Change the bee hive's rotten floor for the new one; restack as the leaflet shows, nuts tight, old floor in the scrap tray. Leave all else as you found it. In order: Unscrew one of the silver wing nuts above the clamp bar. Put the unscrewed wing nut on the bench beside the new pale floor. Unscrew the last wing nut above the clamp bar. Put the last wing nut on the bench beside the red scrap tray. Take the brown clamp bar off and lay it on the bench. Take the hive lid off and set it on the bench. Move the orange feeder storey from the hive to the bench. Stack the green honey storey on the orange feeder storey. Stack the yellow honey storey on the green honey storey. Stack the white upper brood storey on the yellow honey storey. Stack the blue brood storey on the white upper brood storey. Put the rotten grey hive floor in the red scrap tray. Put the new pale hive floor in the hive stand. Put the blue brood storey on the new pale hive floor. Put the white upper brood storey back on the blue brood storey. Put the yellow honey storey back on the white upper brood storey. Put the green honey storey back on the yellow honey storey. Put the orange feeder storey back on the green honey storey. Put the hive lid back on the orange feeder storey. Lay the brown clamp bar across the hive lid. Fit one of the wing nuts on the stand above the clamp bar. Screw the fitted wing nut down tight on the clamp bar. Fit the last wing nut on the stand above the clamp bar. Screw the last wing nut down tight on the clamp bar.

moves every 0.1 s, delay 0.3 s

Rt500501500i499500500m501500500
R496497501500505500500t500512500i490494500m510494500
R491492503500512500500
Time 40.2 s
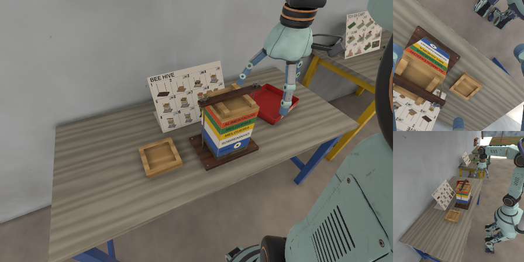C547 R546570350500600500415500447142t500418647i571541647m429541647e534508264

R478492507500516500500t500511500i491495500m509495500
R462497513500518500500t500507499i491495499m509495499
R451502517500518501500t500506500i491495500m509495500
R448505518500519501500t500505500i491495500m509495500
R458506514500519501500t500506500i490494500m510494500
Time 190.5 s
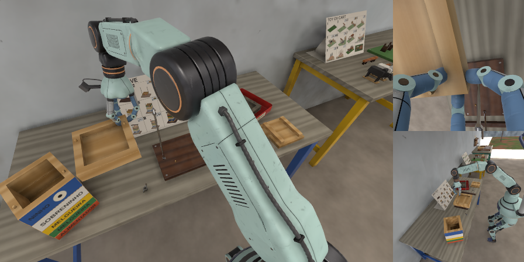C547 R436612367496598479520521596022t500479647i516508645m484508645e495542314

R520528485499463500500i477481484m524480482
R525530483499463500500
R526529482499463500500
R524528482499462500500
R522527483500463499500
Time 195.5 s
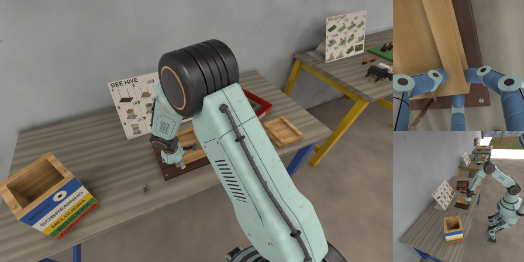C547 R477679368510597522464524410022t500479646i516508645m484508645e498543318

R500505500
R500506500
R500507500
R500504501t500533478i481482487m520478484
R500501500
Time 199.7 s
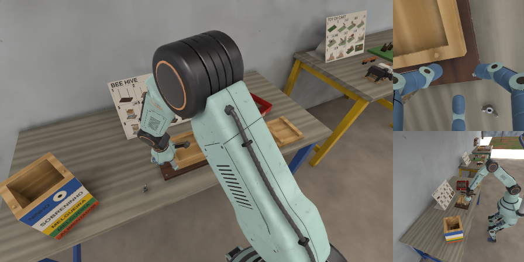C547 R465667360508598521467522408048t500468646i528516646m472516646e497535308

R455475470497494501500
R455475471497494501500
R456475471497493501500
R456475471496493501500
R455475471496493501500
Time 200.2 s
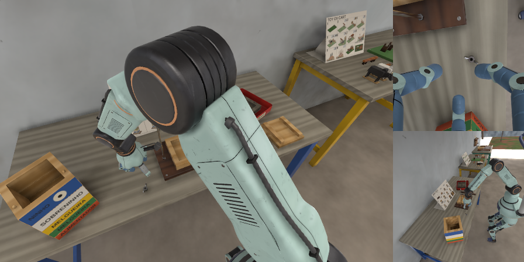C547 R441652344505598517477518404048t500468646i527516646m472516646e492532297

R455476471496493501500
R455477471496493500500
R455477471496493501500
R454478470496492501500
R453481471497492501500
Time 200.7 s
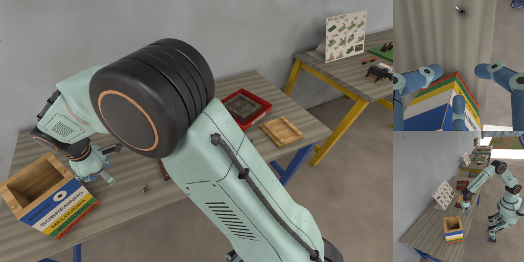C547 R416639328502599511489511401048t500468646i527516646m472516646e484534290

R451487471497493500500
R450493470496493500500
R451500471496492500500
R455506475497493501500
R466512481497495501500
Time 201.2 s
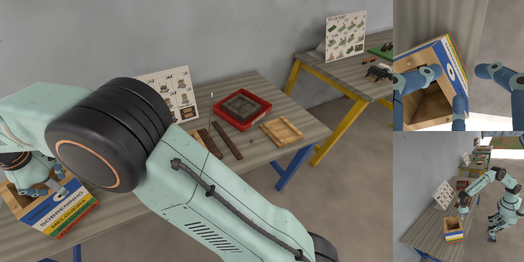C547 R390629311501600505503505400048t500468646i527516646m472516646e469547284

R478514488498497501500
R489509495
R497503499
hold
R500500500500500500500
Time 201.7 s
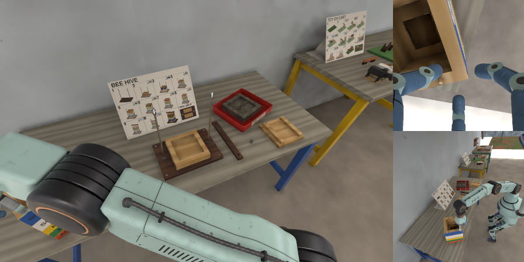C547 R372633301500600500513500401048t500468646i527516646m472516646e457568281

hold
hold
R500512500500499500500
R501523500
R500527500500499500500
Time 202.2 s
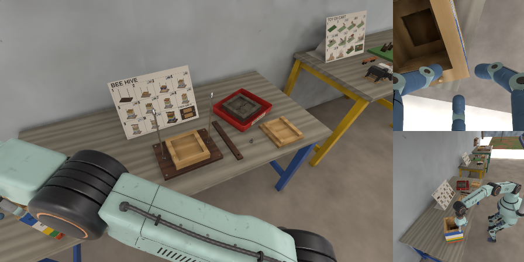C547 R372633300500600500513500401048t500468646i527516646m472516646e456568281

R500523499
R500513499
hold
R500500500
hold
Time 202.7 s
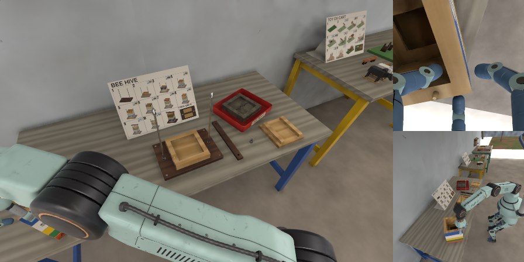C547 R372644300500600500515500401048t500468646i527516646m472516646e456570281

Rt500505500i496498500m504497500
hold
Ri496498500
Rt500505500i496498500m504498500
Ri496498500m504498500
Rt500504500i496498500m504498500
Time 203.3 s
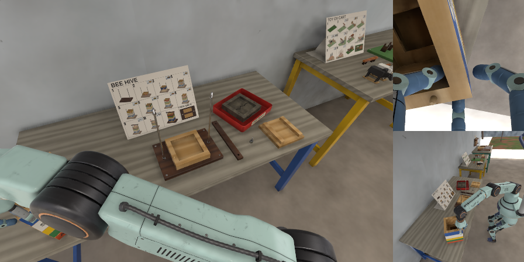C547 R372645300500600500515500401039t500473646i524514646m476514646e456570281

Rt500505500i496498500m504498500
Ri496498500m504498500
Rt500505500i496497500m504498500
Rt500499500i496497500m500499500
Rt500506498i494496497m507496497
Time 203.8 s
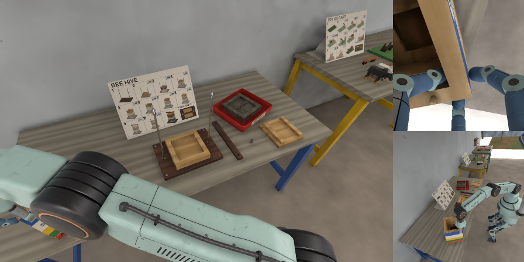C547 R372644300500600500515500401027t500479647i519511646m481511647e456570281

Rt500517491i481489488m520488488
Rt500522489i476486484m526485484
Rm524486485
hold
Rt500519490
R500498500502500500500
R501489498512500502500
R502480496521500504500
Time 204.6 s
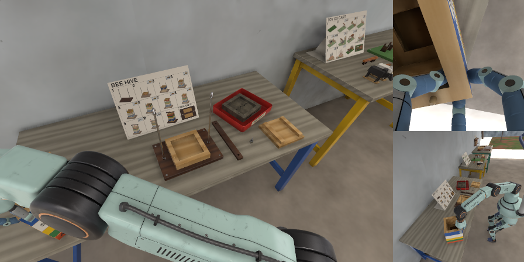C547 R372645300500600500515500401023t500481646i516510646m483510646e456570281

R510478496519500503500t500521489i477486485m524485485
R519482500513501502500t500525486i474485483m526485483
R534487507507503501500t500528483i472484480m528483480
R548491510503503500500t500529482i471483479m529482479
R557495512501503500500
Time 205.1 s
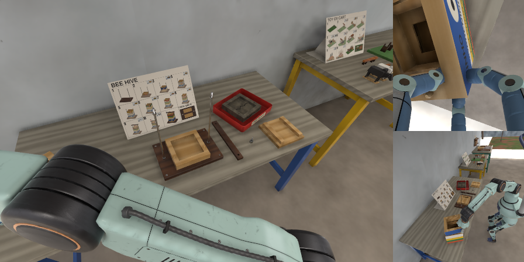C547 R376637300496597525514525404022t500479647i516509645m484509645e462554275

R561498513501504500500
R561500512501505499500
R561500513501505499500
R560501513500507499500
R560503514501510499500
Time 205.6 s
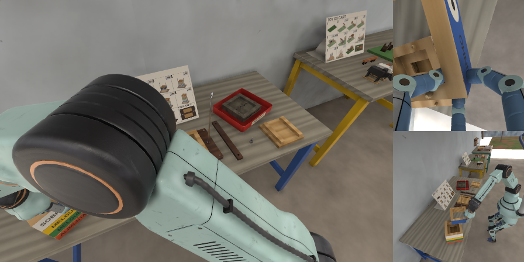C547 R406636306497596527507527404022t500479647i516509645m484509645e482531278

R559505516501513499500
R558507517501515499500
R558509520501514498500t500529482m528481480
R557511522501512498500
R556511523501509499500
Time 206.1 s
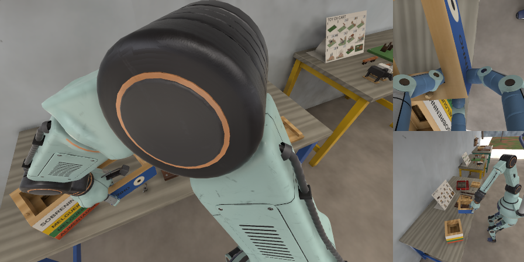C547 R439638314502596526488526404022t500479647i516509645m484509645e500520280

R556511524502507499500
R554512526502506499500
R552513529501506499500t500530481i472482479
R547515535501505499500
R537516542502504499500
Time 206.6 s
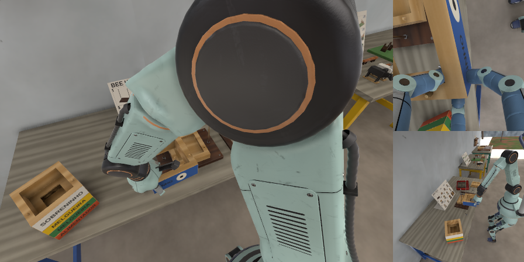C547 R469645327507596525472526408022t500479647i515509645m484509645e512516284

R520518549502503498500
R502518553502502498500
R487518554502501499500i473481480m528481480
R480517551
R481515540
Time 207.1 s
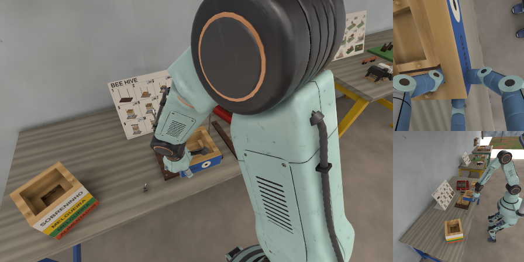C547 R485655349509597524466526410022t500479647i515509645m484509645e511522297

R485513528
R491508515
hold
hold
hold
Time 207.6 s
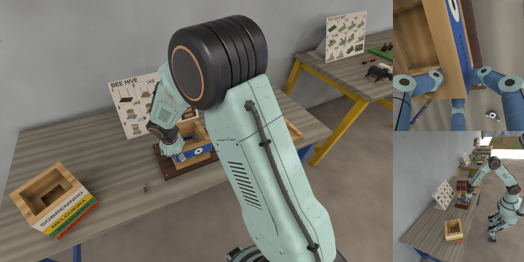C547 R478663368510597524466526410022t500479647i516509645m484509645e504533310

Ri473481480m526481480
R500499500502500499500
R500501500
R500506499503500499500
R499509499
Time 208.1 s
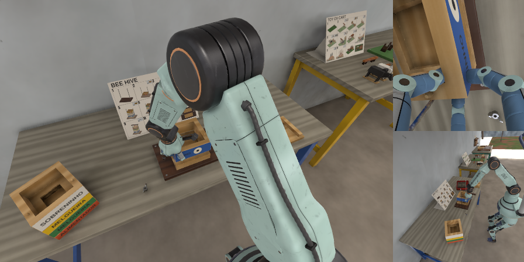C547 R478663368510596525466527410022t500479647i516509645m484509645e503533310

R499508499
R500506500t500531480i474480480m526480481
R501505500
R500506500
R500507500
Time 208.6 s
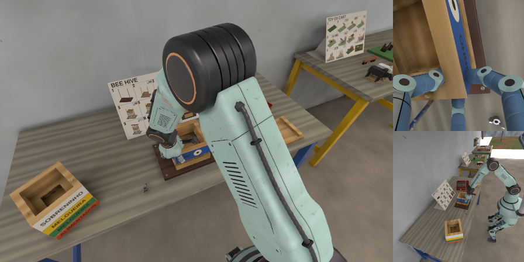C547 R478667368510596527466529410022t500479647i516509645m484509645e501535312

R500506501
hold
hold
R500499500i475481481m525481482
hold
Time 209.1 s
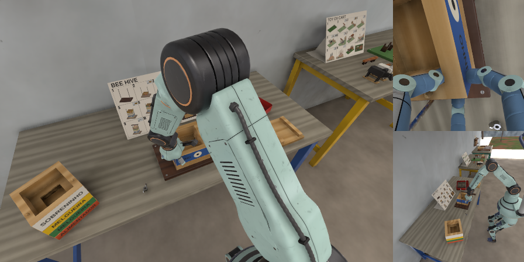C547 R477670368510596527466529410022t500479647i516509645m484508645e500537313

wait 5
Rt500532479i475480482
R500500500500500500500t500524487i482486489m518486489
R500501500t500507497i494495498m506495498
R500501501t500499500i501501500m499501500
Rt500497500i503502500m497502500
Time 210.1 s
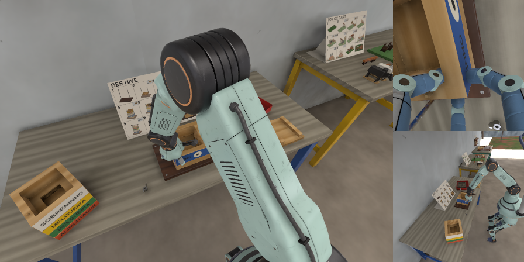C547 R478670368510596526466528410022t500479647i516508645m484508645e501537313

Rt500495500i505503500m495503500
Rt500490499i511506501m490506501
Ri511507501m490506501
Rt500495499i507504501m494504501
Ri502502501
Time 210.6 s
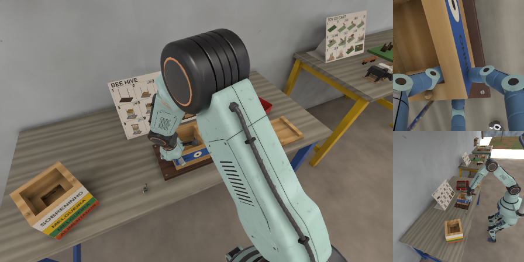C547 R478671368510596527466528410034t500472647i521512645m479512645e500537313

Rt500501500
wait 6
R500497500
R500488499
R499479498
R494477495500499500500
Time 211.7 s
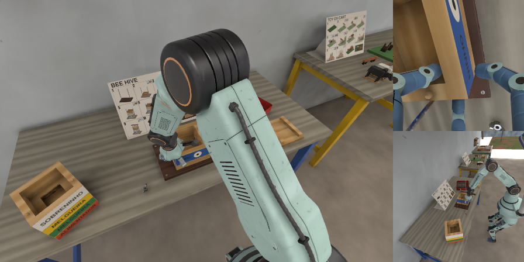C547 R478670368510596527466529410047t500468646i528516647m473516646e501537313

R486479490499498500500
R473481481498497500500
R462483473497496501500
R455485468497495501500
R452485465497494501500
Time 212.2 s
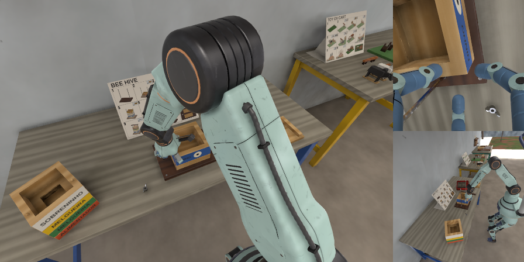C547 R471659363509596526468528409047t500468646i527516647m473516646e502531306

R451486465496494501500
R452486465496494501500
R452487465496494501500
R451487466496493501500
R450487467495492501500
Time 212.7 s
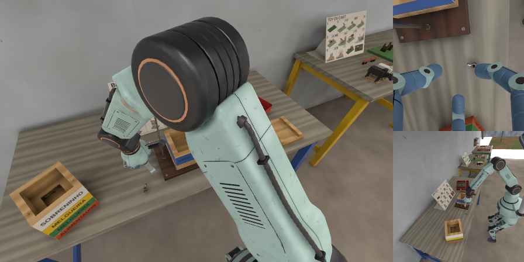C547 R445651345506598521478522405047t500468646i527516647m473516646e495529297

R450488468494491502500
R449489469493490502500
R449491469494490501500
R448494470495491500500
R447498469495492500500
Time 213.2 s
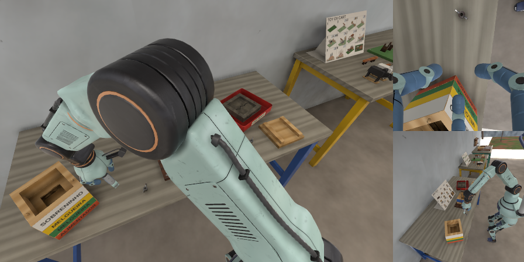C547 R418644326501599513493513401047t500468646i527516647m473516646e484534290

R447501470495493501500
R448502470496494501500
R450505471496494501500
R454508474496494500500
R464512481497496500500
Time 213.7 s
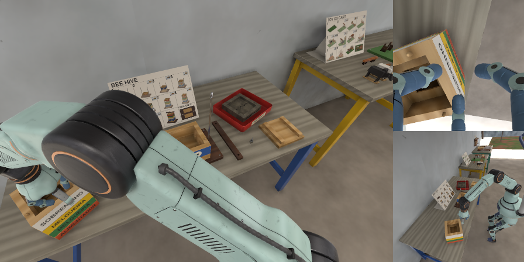C547 R389643309500600504507504400047t500468646i527516647m473516646e468550285

R476513487499498501500
R488508495
R497502499500499501500
hold
hold
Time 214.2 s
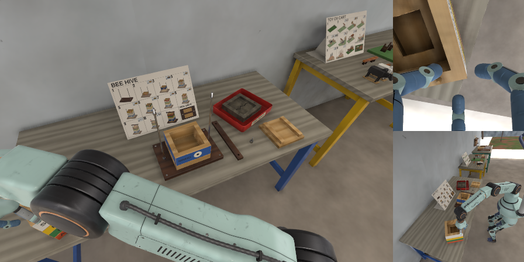C547 R372648300501600501514500401047t500468646i527516647m473516646e456570281

R499512500
R499524500
R499528500
R499524500499501501500
R499514500
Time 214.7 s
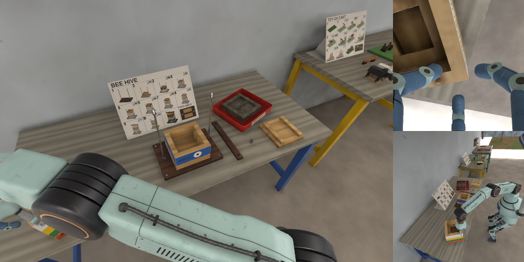C547 R372653300500600500515500401047t500468646i527516647m473516646e455572281

R500504500500500500500
hold
hold
Rt500505500i495497500m504498500
hold
hold
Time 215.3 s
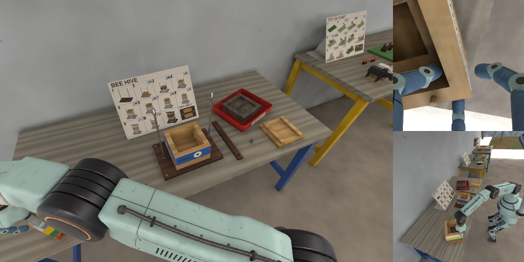C547 R372659300500600500514500401047t500468646i527516647m473516646e454575282

Rt500505500i495497500m504498500
Rt500505500i495497500m504498500
Ri495497500m504498500
Rt500505500i495497500m504498500
Rt500505500i495497500m504498500
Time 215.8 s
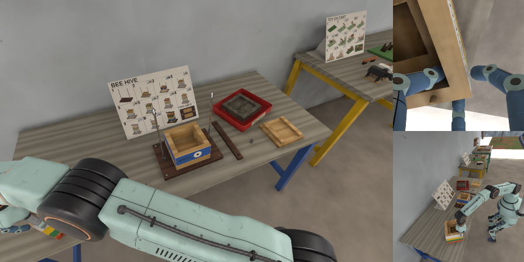C547 R372659300500600500514500401033t500476646i521512647m478513646e454575282

Ri499499499m504498500
Rt500501500i497498499m501499500
Rt500511495i484491492m514492493
Rt500521489i472484482m525485484
Rt500525486i469482478m529483480
hold
R500498500502500501500t500526485i468481475m530482478
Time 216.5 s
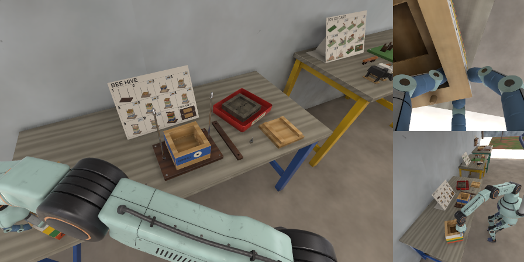C547 R372659300500600500514500401023t500480646i516510647m483510646e454575282

R501489498510500502500t500526484i467480473m531481476
R501479496517501502500i467480474
R503475496516506502500m530482478
R508476498510511501500t500528483i468482476m529484479
R524482503505514500500
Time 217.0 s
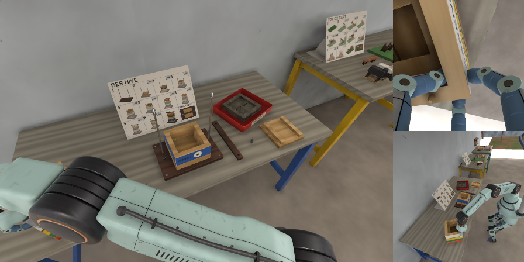C547 R372656300498599513514513402021t500479647i516508645m484509644e456568278

R541488507502515500500
R554491511501513500500
R559491514501509500500
R562492516501507499500
R561492517501506499500
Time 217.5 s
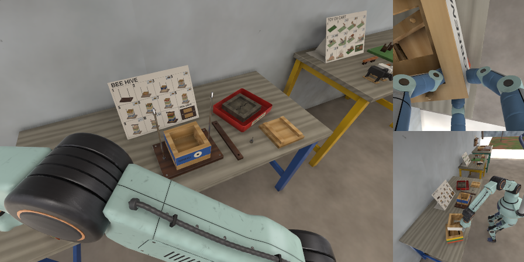C547 R388648302501598521490521403021t500479647i515509645m484509644e466549278

R561492518501505499500t500529483i469481477m528484480
R561492517501505499500
R562492517501505498500
R562492518501504498500
R561492519501504499500
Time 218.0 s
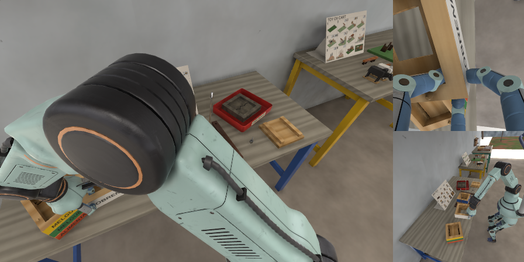C547 R422644311503598521479521404021t500479647i515508645m484508644e487529282

R560492519502504499500
R559493521502504498500
R559494523501504498500
R558495527501504499500
R556496531501504499500t500529482i470481478m528484481
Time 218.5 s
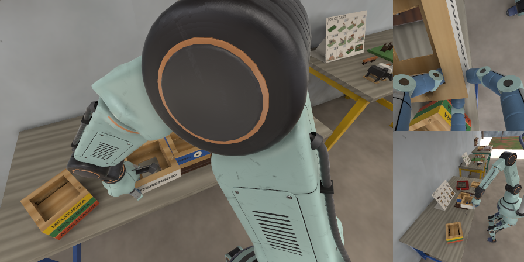C547 R455640321505598521472521406021t500479647i515508645m484508644e508517283

R551498537501504498500
R542501543502503498500
R523505548502502499500
R504508551
R488512552502501498500
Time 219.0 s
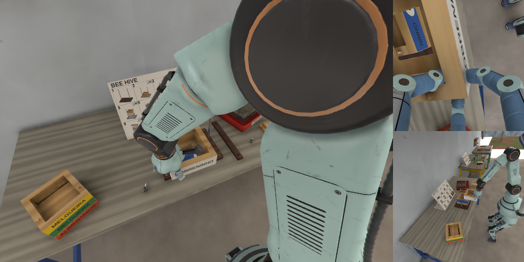C547 R483640338506598519465520408022t500479647i515508645m484508644e520514284

R480515551
R481516543t500530481i471480478
R486513531
R492507516
R497502506
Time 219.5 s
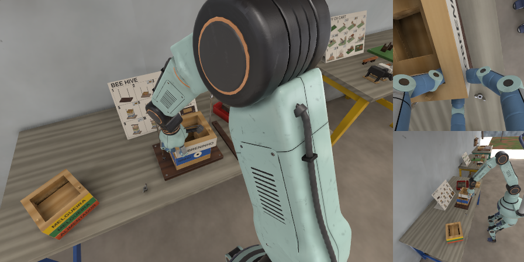C547 R480647364508598519464520409021t500479647i516508645m484508644e511524302

hold
hold
hold
R499499500502500500500m527483482
R499501499502499499500
R499506499
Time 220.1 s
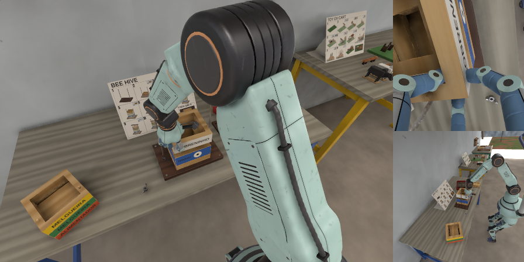C547 R478649368508598520464521409022t500479647i516508645m484508644e509527305

R499510499502499499500
R500509499
R500507499501500499500
R500506500t500531480i472480479
R500506501
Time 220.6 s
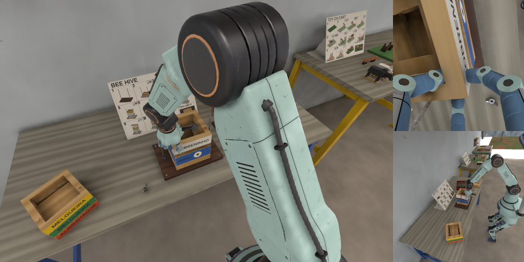C547 R477653368508597521466522409022t500479647i516508645m484508644e507528306

R500507500
R500507500
R500506501
hold
hold
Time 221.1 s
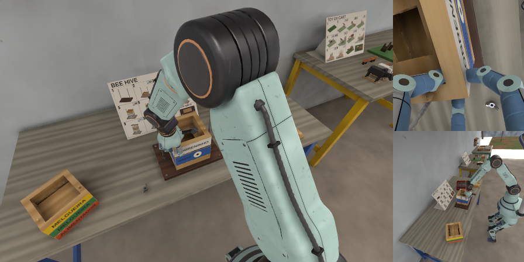C547 R477656368508597521465523409021t500479647i516508645m484508645e506530308

R500499500i472480479m526484482
hold
hold
hold
R500499500
hold
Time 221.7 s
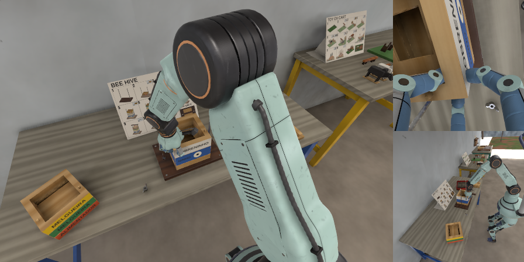C547 R477657368508597521465522409022t500479647i516508645m484508645e506530308

Rt500531479m525483483
hold
R500500500500500500500t500523487i479485487m518488489
R500501500t500507497i494495497m506496497
R500502501t500499500i501501500m499501500
Rt500497500i503502500m497502500
R500502501t500495500i505503500m496503500
Rt500490499i511507500m489506501
Ri511507501m490506502
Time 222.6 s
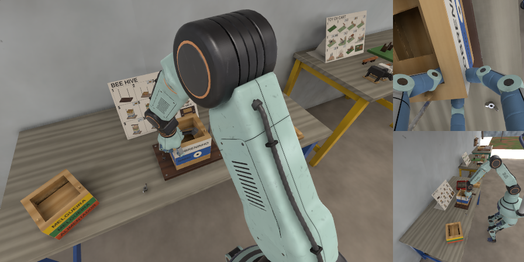C547 R477657368508598520465522409025t500477647i517509646m483509645e506530309

Rt500495500i507505501m493504502
Rt500500501i502502501
Rt500501500m500501500
Rt500501500
hold
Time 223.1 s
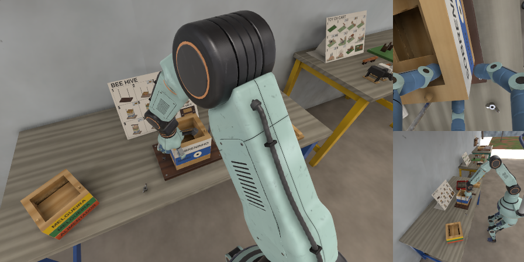C547 R477657368508598521465522409048t500468647i528516647m472515647e506530309

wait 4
R500497500
R500488500
R499479499
R494478494500499500500
R486483488499498500500
R473490479498497500500
